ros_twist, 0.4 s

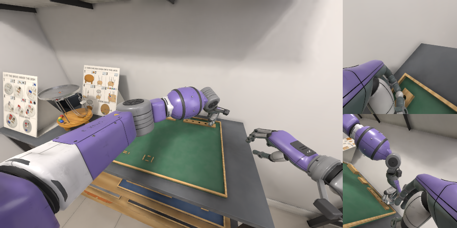R 535 -108 113, 44 43 -79, 57 55 62, 26, tips 15 26 124, 24 67 125, 6 68 125, -10 40 66. L 714 45 23, 0 0 -100, -98 22 0, 3, tips 18 -33 106, 18 -59 108, 6 -44 66, -10 -41 59. Base. Head 26 36. Camera 179 38 434, 73 35 -58, 43 -90 0

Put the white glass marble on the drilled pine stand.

right_twist: {linear: {x: 0.000, y: 0.000, z: 0.000}, angular: {x: 0.00, y: 0.00, z: 0.00}}
right_gripper: {position: 0.026}
right_thumb: {thumb_x: 0.000, thumb_y: 0.000, thumb_z: 0.000}
right_index: {index_x: 0.000, index_y: 0.000, index_z: 0.000}
right_middle: {middle_x: 0.000, middle_y: 0.000, middle_z: 0.000}
right_ring: {ring_x: 0.000, ring_y: 0.000, ring_z: 0.000}
left_twist: {linear: {x: -0.051, y: 0.065, z: 0.159}, angular: {x: -0.04, y: -0.02, z: 0.10}}
left_gripper: {position: 0.000}
left_thumb: {thumb_x: 0.000, thumb_y: 0.000, thumb_z: 0.000}
left_index: {index_x: 0.000, index_y: 0.000, index_z: 0.000}
left_middle: {middle_x: 0.000, middle_y: -0.003, middle_z: -0.002}
left_ring: {ring_x: 0.000, ring_y: -0.003, ring_z: -0.001}
cmd_vel: {linear: {x: 0.000, y: 0.000}, angular: {z: 0.000}}
head: {pan: 0.00, tilt: 0.00}
